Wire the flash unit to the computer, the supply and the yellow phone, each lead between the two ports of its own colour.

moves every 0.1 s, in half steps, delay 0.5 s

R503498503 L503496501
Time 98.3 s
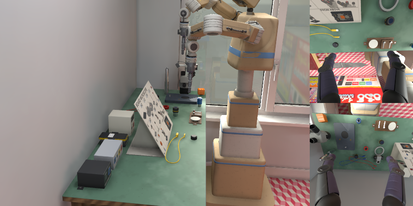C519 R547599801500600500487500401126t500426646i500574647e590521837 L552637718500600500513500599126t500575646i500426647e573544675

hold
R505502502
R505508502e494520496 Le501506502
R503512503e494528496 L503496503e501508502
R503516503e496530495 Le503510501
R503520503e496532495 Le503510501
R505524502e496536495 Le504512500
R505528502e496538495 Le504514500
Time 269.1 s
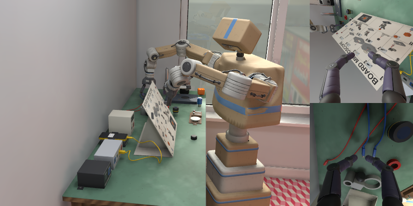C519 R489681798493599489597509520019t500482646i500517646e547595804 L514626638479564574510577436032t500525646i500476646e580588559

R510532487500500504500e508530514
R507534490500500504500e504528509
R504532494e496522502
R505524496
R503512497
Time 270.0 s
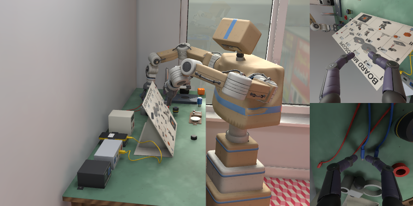C519 R490690795489599489597513521019t500482646i500517646e549602807 L514626638479564574510577436032t500525646i500476646e580588559

hold
Rt500505500i500497501
Rt500505500i500497501
Rt500505500i500497501
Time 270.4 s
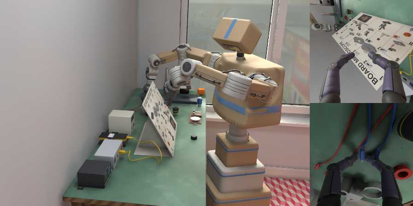C519 R491692795489599489597513521017t500482646i500516646e549602807 L514626638479564574510577436032t500525646i500476646e580588559

Rt500506498i500493497
Rt500519489i500473484
Rt500531479i500459467
Rt500534476i500456463
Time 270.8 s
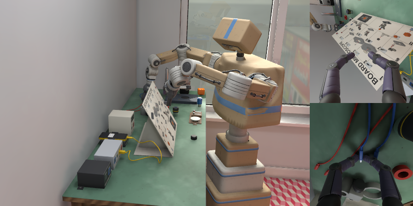C519 R490692795490599489597513521007t500487646i500511646e549603807 L514626638479564574510577436032t500525646i500476646e580588559

Ri500456463
Ri500456464
hold
Rt500532478
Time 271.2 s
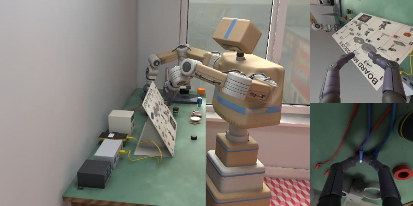C519 R490692795489599489597513521003t500489646i500508646e549603807 L514626638479564574510577436032t500525646i500476646e580588559

hold
R504494500
R504486500
R501476497
R498466495501502502500
R492458486501504502500
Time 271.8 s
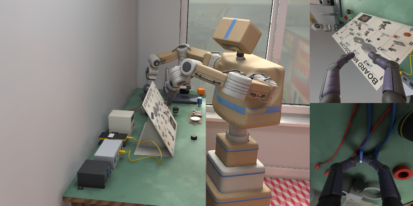C519 R490692795489599489597513521001t500490645i500508645e549603807 L514626638479564574510577436032t500525646i500476646e580588559

R482450475500506500500
R468448462500508500500
R458448449498510501500
R448454431499514503500
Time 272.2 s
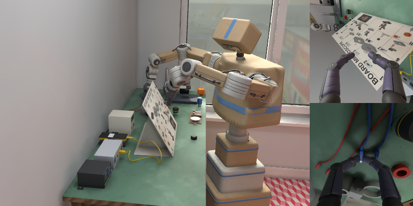C519 R491690795489599489597513520001t500491645i500508645e549602807 L514626638479564574510577436032t500525646i500476646e580588559

R446462417499516503500
R448470402500516504500
R456478395501516506500
R466478388501518506500
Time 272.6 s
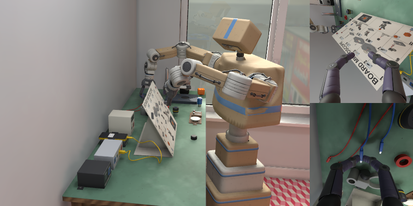C519 R486681791488599490598513516001t500491645i500508645e547598804 L514626638479564574510577436032t500525646i500476646e580588559

R480474384500522504500
R494468382500528500500e469476420
R507460386499532498500e476462415
R515446395498534496500e488446413
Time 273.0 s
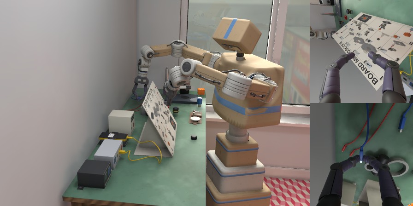C519 R476674777486599490599515507001t500491645i500508645e537594792 L514626638479564574510577436032t500525646i500476646e580588559

R522434405497536493500e496444412
R525428423496536491500e501452419
R524430441497530493500e508456429
R523438457498524495500e512460442
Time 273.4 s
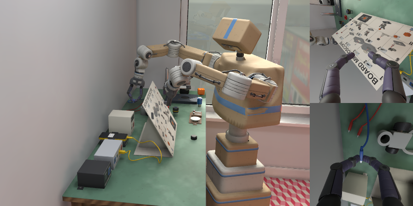C519 R469669750482598494598517490001t500491645i500508645e530591778 L514626638479564574510577436032t500525646i500476646e580588559

R518448472498516495500e513466455
R513462485498508496500e511476469
R509472496e507486482
Re504494489
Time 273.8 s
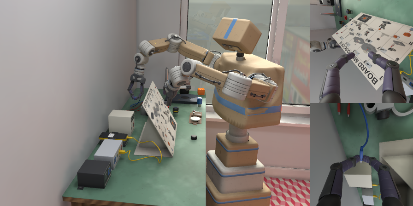C519 R473656730485599497593513465001t500491645i500508645e529580762 L514626638479564574510577437032t500525646i500476646e580588559

R505494502
hold
R503498501
hold
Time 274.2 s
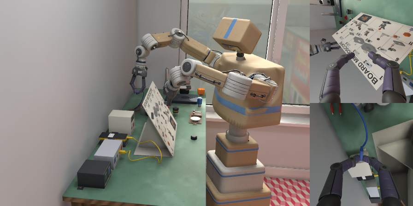C519 R476645723488599497588510454001t500491645i500508645e532572754 L514626638479564574510577437032t500525646i500476646e580588559

hold
B502506497
B505516492
B510529487
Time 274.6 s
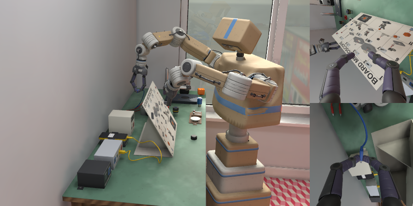C519 R477644723488599497588509454001t500491645i500508645e533570753 L514626638479564574510577437032t500525646i500476646e580588559

B514539483
B517548479
B519556475
B521560474
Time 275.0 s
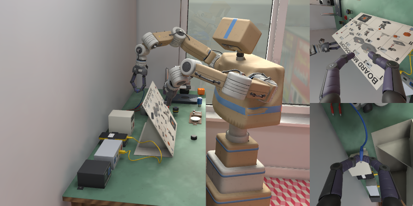C519 R476644723488599497588509453001t500491645i500508645e533570752 L514626638480564574509577436032t500525646i500476646e580588559

B522562473
B522562473
B521558474
B519554476
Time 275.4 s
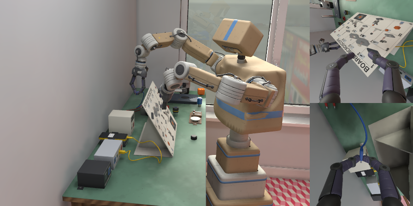C519 R476644712488599498585509448001t500491645i500508645e534571740 L509626624484564575506577436032t500525646i500476646e571588544

B516546480
B513537484
B509526488
B504513494
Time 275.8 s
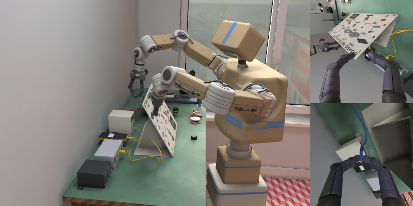C519 R475644695488599499581509442001t500491645i500508645e535571720 L500626605490564576501577436032t500525646i500476646e557588522

hold
hold
hold
hold
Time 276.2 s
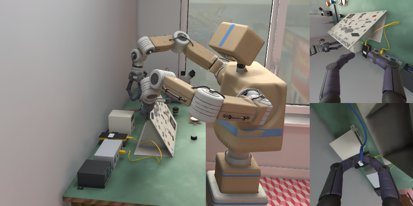C519 R473644684488599500577509437001t500491645i500508645e534570704 L493626593494564577497577436032t500525646i500476646e544588505

hold
hold
Rt500532479i500455463
hold
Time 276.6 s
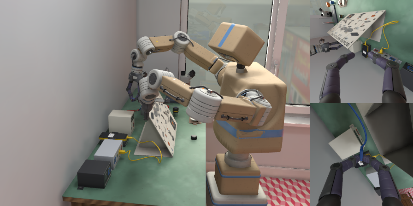C519 R473644684487599499577509437001t500491645i500508645e534570702 L493626593495564577497577436032t500525646i500476646e541588502

hold
hold
R496496500499504498500 L503496501499498503500
R489492496497508497500 L501492502499496503500
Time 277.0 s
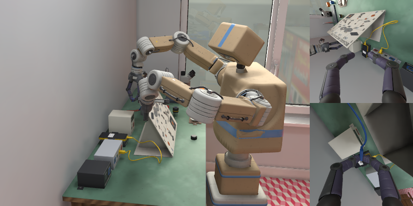C519 R473644683488599500577509437001t500491645i500508645e534570701 L493626592495564577497577436032t500525646i500476646e542588502

R488490488493516494500 L500490500500494504500
R489488479492522491500 L501490502500494504500
R493486464489530490500e485520426 L501490502499492507500
R499484448484534489500e492514436 L500488504499490507500
R506484434482542488500e494514452 L498486505498488510500
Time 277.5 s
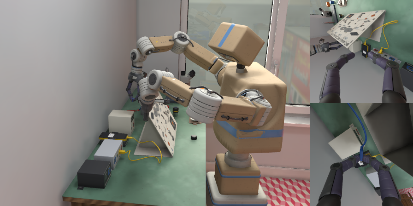C519 R472644683488599499577509436001t500491645i500508645e534571700 L493626592494564577497576436032t500525646i500476646e542588502

R509488420477546488500e493518459 L497486508498488510500
R514492408473544488500e496512480 L495490509498488510500
R520492402470540487500e497504503 L492492512498488510500
R521492395467536488500e496506515 L493494514498488510500
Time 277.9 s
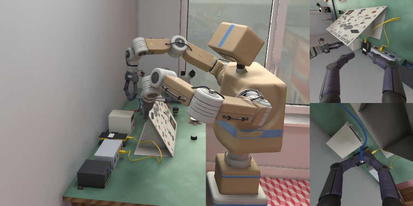C519 R469642679494600495566500425001t500491645i500508645e531574688 L492625592488564576497576435032t500525646i500476646e543588501

R518490392463532490500e492514526 L494494516498488510500
R514486391460526494500 L494494516498488510500
R512484392458522494500 L494496516500490509500
R512482403461518495500 L493498514499492507500
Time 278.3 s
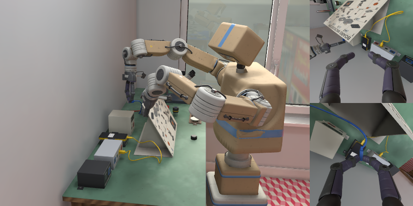C519 R470639664498599483543485411001t500491645i500508645e530576681 L491623593479564574498575434032t500525646i500476646e544586500

R514480413463514496500 L493502514500494504500
R511482430469510498500 L495504513499496503500
R509486446474508500500 L497506512499498503500
R508488464481506502500 L498504510
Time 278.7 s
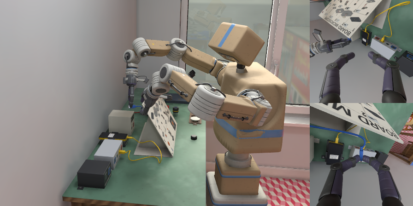C519 R473637638499590457516458411001t500491645i500508645e529577685 L488622596467563570498574432032t500525646i500476646e543585502

R507490477487504501500 L500504509
R504494489 L499502507
L499502507
R503498501498500501500
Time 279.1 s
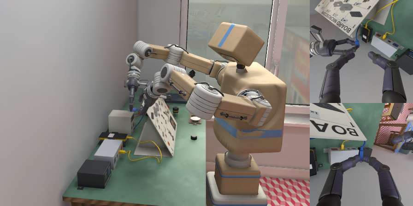C519 R475634618496577437505437423001t500491645i500508645e526586691 L486623599462562568499573432032t500525646i500476646e541585504

hold
hold
hold
hold
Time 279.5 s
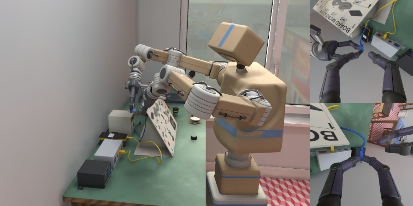C519 R475632612494571430503430429001t500491645i500508645e525590694 L485624600461562568499573432032t500525646i500476646e540585505

R506500504
R506502504
hold
R503498503
hold
